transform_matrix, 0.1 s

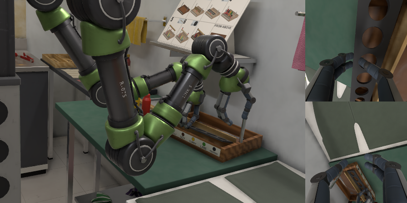R 532 -225 226, 24 -5 -97, -94 24 -25, 39, tips 0 -28 145, 12 27 146, -12 27 146. L 606 84 79, -27 -9 -96, 95 16 -28, 8, tips 0 12 145, 12 -13 146, -12 -13 145. Base. Camera -210 -881 532, 53 80 -28, 84 -53 10
right matrix: -0.243 -0.940 0.239 0.532 -0.970 0.236 -0.055 -0.225 -0.005 -0.245 -0.969 0.226; gripper: 0.039; thumb: 0.000 -0.028 0.145; index: 0.012 0.027 0.146; middle: -0.012 0.027 0.146
left matrix: -0.181 0.947 -0.267 0.606 0.983 0.163 -0.089 0.084 -0.041 -0.278 -0.960 0.079; gripper: 0.008; thumb: 0.000 0.012 0.145; index: 0.012 -0.013 0.146; middle: -0.012 -0.013 0.145
base: 0.000 0.000 0.000

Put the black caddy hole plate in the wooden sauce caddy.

right matrix: -0.243 -0.940 0.239 0.532 -0.970 0.236 -0.055 -0.225 -0.005 -0.245 -0.970 0.226
left matrix: -0.182 0.938 -0.295 0.609 0.983 0.166 -0.081 0.083 -0.027 -0.304 -0.952 0.075; gripper: 0.000; thumb: 0.000 -0.006 0.137; index: 0.012 0.002 0.139; middle: -0.012 0.003 0.138
